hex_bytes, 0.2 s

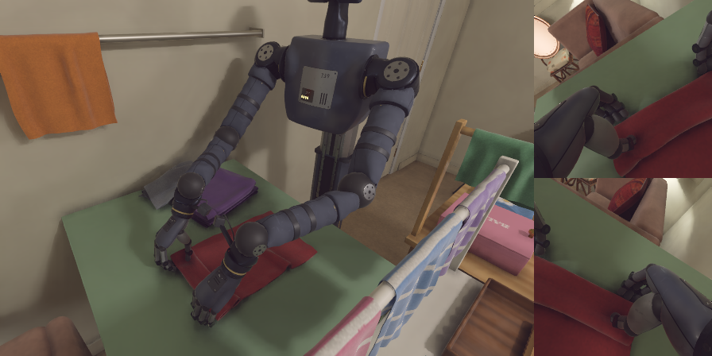R -229 621 544, 19 98 -7, -76 10 -64, 31, tips 15 24 124, 21 71 125, 4 71 125, -13 70 122, -27 73 109. L -116 621 417, -4 98 20, 76 -10 64, 32, tips 16 -23 124, 21 -70 125, 4 -71 125, -12 -70 122, -28 -73 110. Base. Camera 1441, 1 53 85, 100 -3 0

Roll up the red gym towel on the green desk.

8047EF8017C38027F3B868028217FC8007E08008007DF8008008068007FF8068008028117F383C80880BB617F57DE7FE8008268008008257FF8008068008007FC800800800800
